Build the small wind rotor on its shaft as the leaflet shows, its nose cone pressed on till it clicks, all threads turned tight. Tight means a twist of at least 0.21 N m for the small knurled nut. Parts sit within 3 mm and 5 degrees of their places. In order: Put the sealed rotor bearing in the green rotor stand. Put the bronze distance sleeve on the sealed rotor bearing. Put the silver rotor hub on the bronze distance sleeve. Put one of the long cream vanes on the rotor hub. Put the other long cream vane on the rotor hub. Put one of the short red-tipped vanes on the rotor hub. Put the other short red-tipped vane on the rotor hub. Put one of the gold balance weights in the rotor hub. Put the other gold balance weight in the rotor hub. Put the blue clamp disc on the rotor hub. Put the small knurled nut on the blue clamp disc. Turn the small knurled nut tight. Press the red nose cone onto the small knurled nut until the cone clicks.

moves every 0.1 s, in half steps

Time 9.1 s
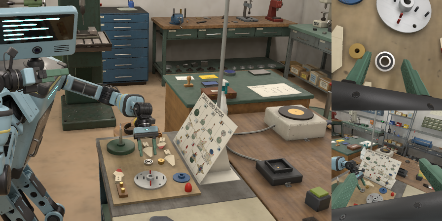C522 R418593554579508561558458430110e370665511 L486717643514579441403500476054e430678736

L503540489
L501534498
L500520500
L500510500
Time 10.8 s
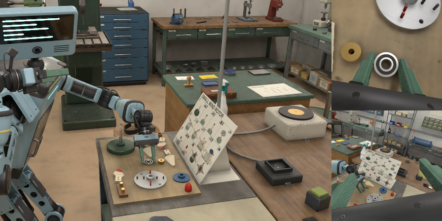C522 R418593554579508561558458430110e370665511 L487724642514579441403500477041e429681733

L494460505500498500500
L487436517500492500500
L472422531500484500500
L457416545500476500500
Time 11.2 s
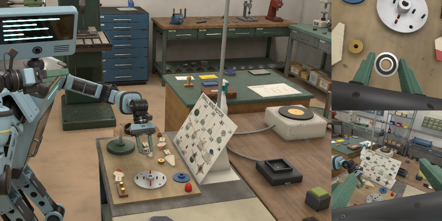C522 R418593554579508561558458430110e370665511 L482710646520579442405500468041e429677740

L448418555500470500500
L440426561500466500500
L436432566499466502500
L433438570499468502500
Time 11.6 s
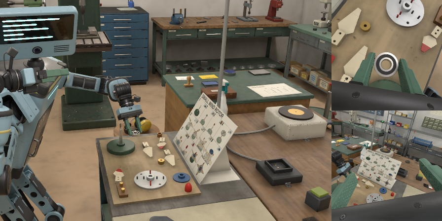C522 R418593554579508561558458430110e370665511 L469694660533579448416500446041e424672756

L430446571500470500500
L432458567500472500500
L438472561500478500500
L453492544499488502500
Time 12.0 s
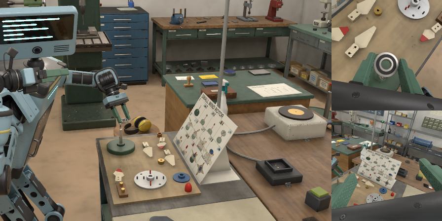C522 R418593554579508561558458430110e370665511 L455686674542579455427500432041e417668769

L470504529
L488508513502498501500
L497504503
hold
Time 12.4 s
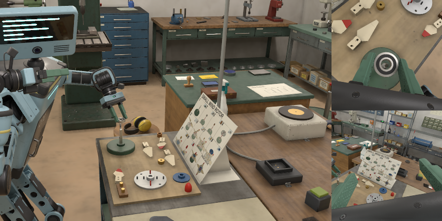C522 R418593554579508561558458430110e370665511 L453687677542579456428500431041e413668773

hold
L499512498499500502500
L497526495
L497538497
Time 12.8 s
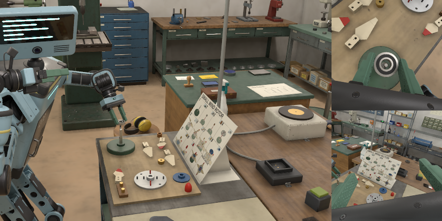C522 R418593554579508561558458430110e370665511 L452691676541579456428499431041e413669773

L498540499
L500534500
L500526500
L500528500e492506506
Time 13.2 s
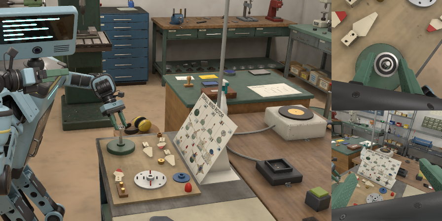C522 R418593554579508561558458430110e370665511 L452698676542579455428499431041e411673773

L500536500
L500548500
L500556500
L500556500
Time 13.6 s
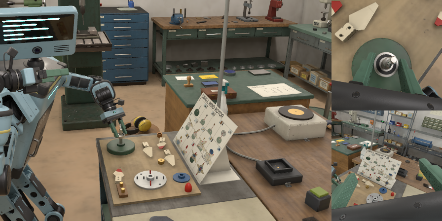C522 R418593554579508561558458430110e370665511 L452709676541579455428499431040e408677774

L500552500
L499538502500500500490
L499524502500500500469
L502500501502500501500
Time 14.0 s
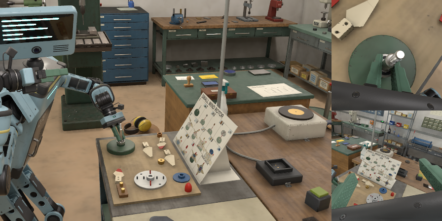C522 R417593554579508561558458430110e370665511 L452713676542578454427499431016e406680774

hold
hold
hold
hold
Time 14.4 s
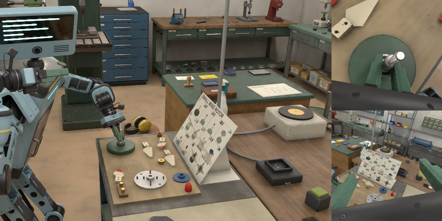C522 R418593554579508561558458430110e370665511 L452713676542579455427499431016e406680774

L500500500500500500535
hold
hold
hold
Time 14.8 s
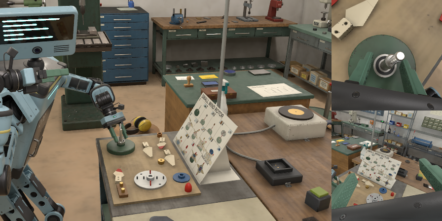C522 R418593554579508561558458430110e370665511 L452713676542579455427499431051e406680774

hold
hold
L499496502
L496484505
L490468512500498500500
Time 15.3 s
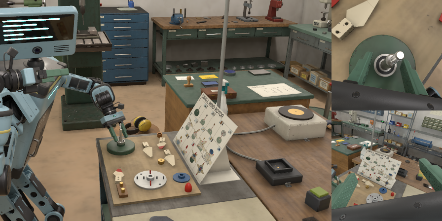C522 R418593554579508561558458430110e370665511 L452711676542579455427499431051e406679774

L484450518500496500500
L482440530500494500497
L484440547502488501497
L490450560502484501500
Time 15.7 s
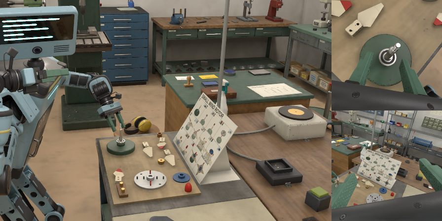C522 R418593554579508561558458430110e370665511 L449700683544579457431499427048e404673779

L503470566500484500500e460460542
L522496572500484500497e452470540
L548520575500480500500e458482529
L571536576500476500500
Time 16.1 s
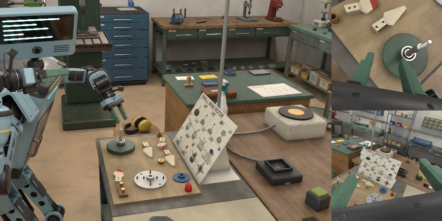C522 R418593554579508561558458430110e370665511 L454698698550579464442499419045e395666787

L586542568500472500500
L598542557500472500495
L608538545500472500500
L609534535502474501500
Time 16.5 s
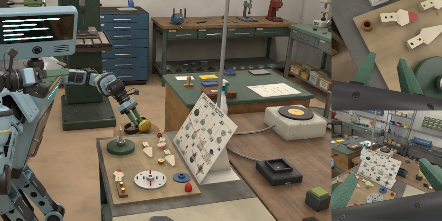C522 R418593554579508561558458430110e370665511 L475707711555579474459499409040e397670785

L603526525502478501500
L591522517500482500500e547512462
L566518510
L539514501501496498500
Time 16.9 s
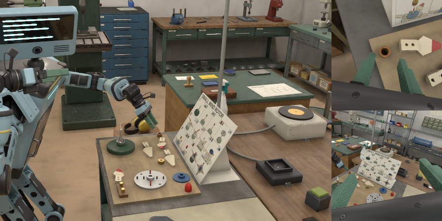C522 R418593554579508561558458430110e370665511 L494712715558580482471499404040e406673777

L515508498
hold
hold
L511510497
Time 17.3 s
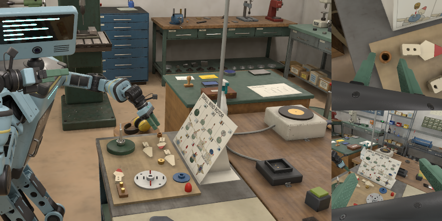C522 R418593554579508561558458430110e370665511 L496713714558579482472499404040e407674776

L520522496
L521530494
L516532494
L509532498
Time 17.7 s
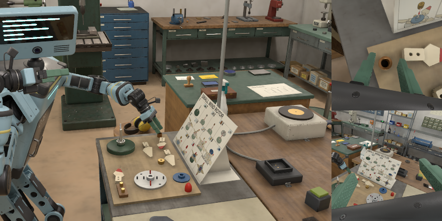C522 R418593554579508561558458430110e370665511 L500719713558579482472499404040e409677773

L502528499
L500520500
L500514500
L500508500
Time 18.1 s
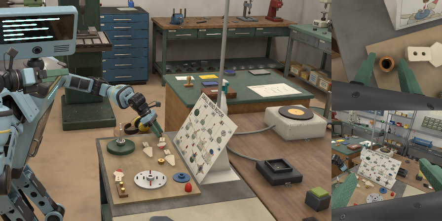C522 R418593554579508561558458430110e370665511 L501723713558579482472499404040e409679772

hold
hold
L500500500500500500460
hold
hold
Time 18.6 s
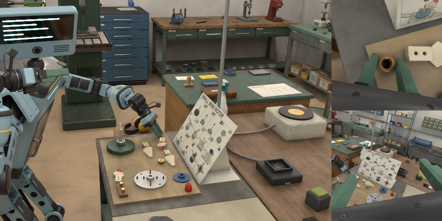C522 R418593554579508561558458430110e370665511 L501724713558579482472499404025e409679772

hold
hold
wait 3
L495486496
L486470492
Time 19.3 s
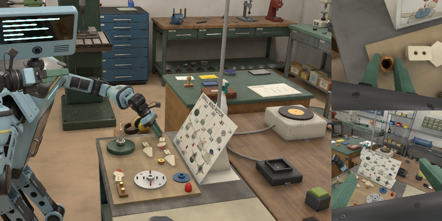C522 R418593554579508561558458430110e370665511 L500723713558579482472499404024e409679772

L468454476500506500500
L448444459500516500500
L433434444500524500500
L423428437500528500500
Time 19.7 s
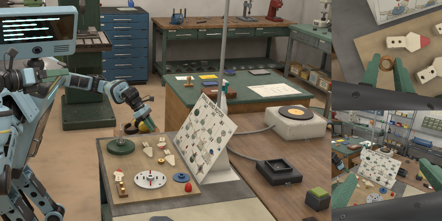C522 R418593554579508561558458430110e370665511 L490711705557579477462500407024e407675775

L418426431500532500500e502468513
L416426431500534500500
L415428430499534502500
L414434432499534502500
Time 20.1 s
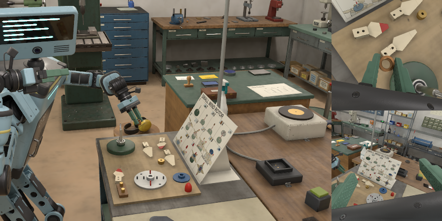C522 R418593554579508561558458430110e370665511 L471695691550579464442500419024e408669777

L416444433500530500500
L423458437500524500500
L441478453499516502500
L461496469
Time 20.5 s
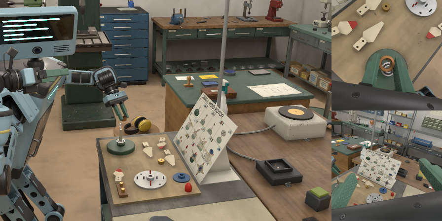C522 R418593554579508561558458430110e370665511 L455686679542579456428500431024e412667774

L482504484500502500500
hold
hold
hold
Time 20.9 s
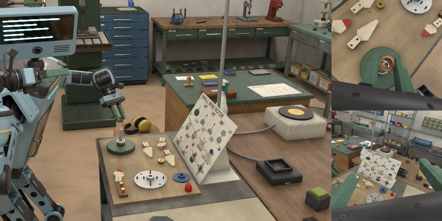C522 R418593554579508561558458430110e370665511 L452687677542579456427500431024e413668773

L499514498499500502500
L500530494
L499540496
L499542498e489514503
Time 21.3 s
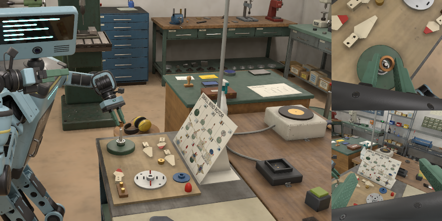C522 R418593554579508561558458430110e370665511 L452694676541580456427499431024e412671773

L500534500
L499528502
L499536502
L500548500
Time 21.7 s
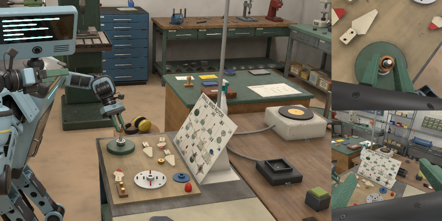C522 R418593554579508561558458430110e370665511 L452701676541579455427499431024e410674774

L500558500
L500556500
L500542500
L499526502
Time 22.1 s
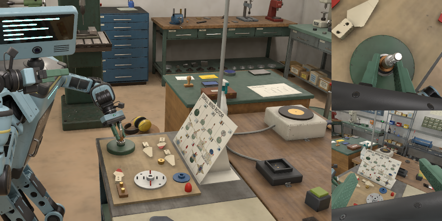C522 R418593554579508561558458430110e370665511 L452712676541579455427499431024e407679774

L500512500
hold
hold
hold
L500500500500500500500
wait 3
L500500500500500500510
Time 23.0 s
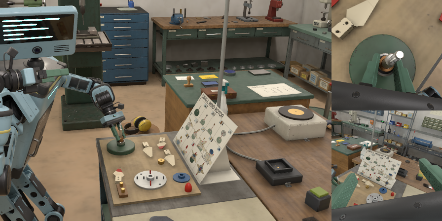C522 R418593554579508561558458430110e370665511 L452712676542579455427499431024e406680774

hold
hold
hold
L500494500
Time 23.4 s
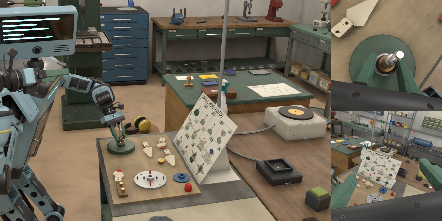C522 R418593554579508561558458430110e370665511 L452712676542579455427499431034e406680774

L500482500
L503470497
L511466493
L524466482
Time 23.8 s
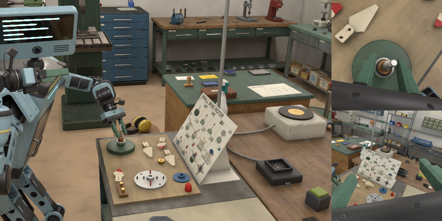C522 R418593554579508561558458430110e370665511 L453706675542579455427499431034e408678773

L543466461501498502500
L562466441501498502504
L572472421502498501500
L573482409502498501500
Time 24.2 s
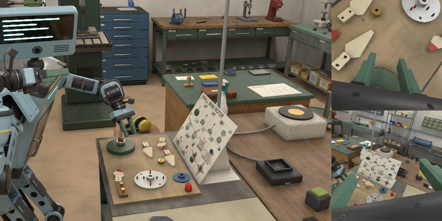C522 R418593554579508561558458430110e370665511 L467700661541580457428499430038e421676759

L569492404501498502500e563486396
L566500399501496502504
L559510395502496501500
L551518392502496501500
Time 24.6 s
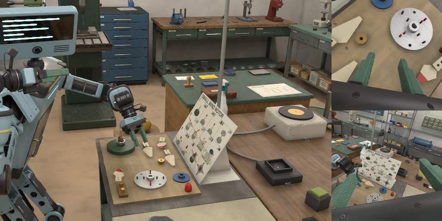C522 R418593554579508561558458430110e370665511 L480700639541582459430499429042e432674735

L544524390
L535528391502498501503
L525534397
L516534413500498500500
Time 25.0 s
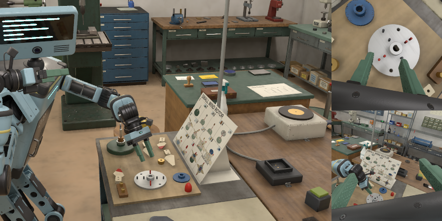C522 R418593554579508561558458430110e370665511 L487707616540583461431499428045e434672710

L508532440
L503524463
hold
L501504498501500498500
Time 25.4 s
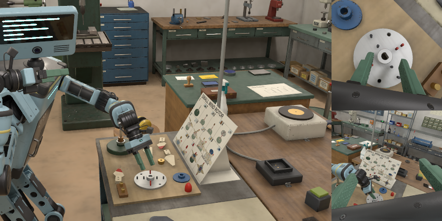C522 R418593554579508561558458430110e370665511 L487710609541582461431499427045e433673700

hold
hold
L508512494
L516524488
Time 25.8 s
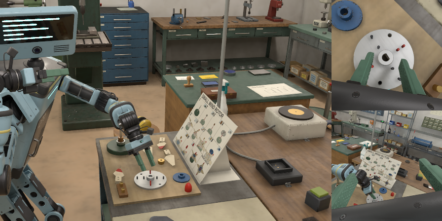C522 R418593554579508561558458430110e370665511 L488712608541582461431500427045e433673700

L517534486
L514536488
L509532492
L502526499500500500500
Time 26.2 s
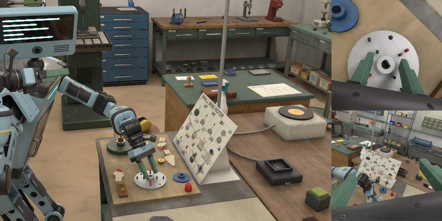C522 R418593554579508561558458430110e370665511 L491719606541582461431500427045e431675695

L499522502
L500516500
hold
hold
L500502500500500500460
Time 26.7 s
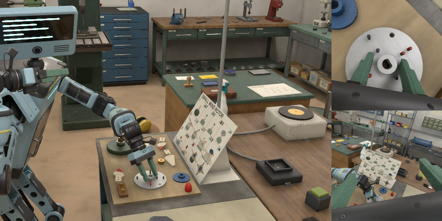C522 R418593554579508561558458430110e370665511 L491722606541583461431500427045e430676695

L500500500500500500460
L500500500500500500460
L500502500500500500467
hold
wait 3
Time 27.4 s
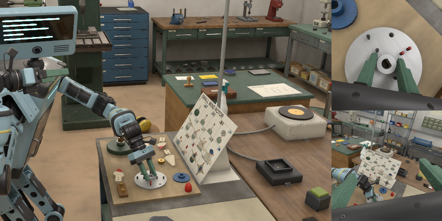C522 R418593554579508561558458430110e370665511 L491722606541582461431500427033e430676695

L498482506
L493460515500504500500
L485430529500518500500
L471414548500532500500
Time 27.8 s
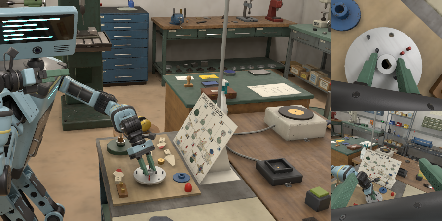C522 R418593554579508561558458430110e370665511 L489714609538583459427500431033e432674700

L462408564498544499500
L456412570498552499500
L454422576500556500500
L451430577500556500500
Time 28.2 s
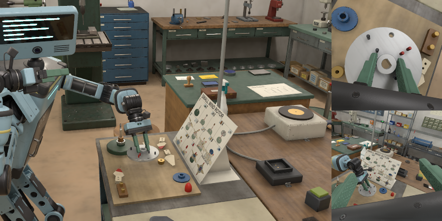C522 R418593554579508561558458430110e370665511 L480697624522583448408500461033e436669721

L448440580499556502500
L448446582499556502500
L448454589498554499500
L445462592498554499500
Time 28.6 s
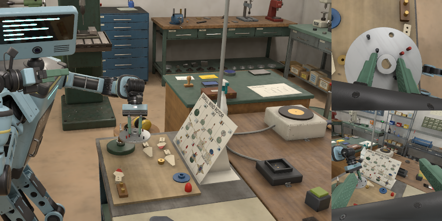C522 R418593554579508561558458430110e370665511 L469686643500583444400500501033e434666737

L441474599500556500500
L439482605499554502500
L441492605498550501500
L445502598498544501500
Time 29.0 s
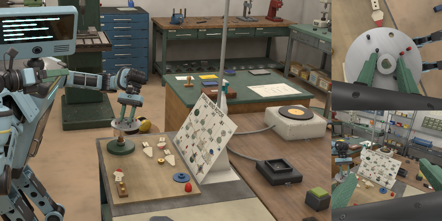C522 R418593554579508561558458430110e370665511 L457682665479583448408501539033e428666752

L459512573500528500500
L476514545500514500500
L487510521
hold
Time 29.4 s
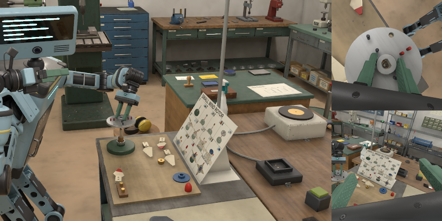C522 R418593554579508561558458430110e370665511 L451685676472582451414501551033e423668760

hold
hold
L500500500
L498504501
L498508501
